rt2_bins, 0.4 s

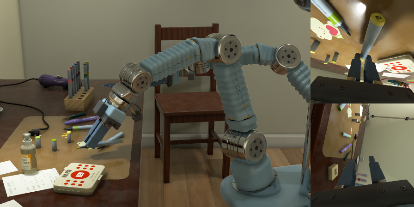R 267 492 140, -20 96 -19, -32 12 94, 34. L -32 736 49, -7 61 -79, -99 -15 -3, 13. Camera -1251 887 555, 92 -26 -31, -27 -96 0

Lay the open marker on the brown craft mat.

0 128 128 128 128 128 128 163 123 130 110 128 132 134 255
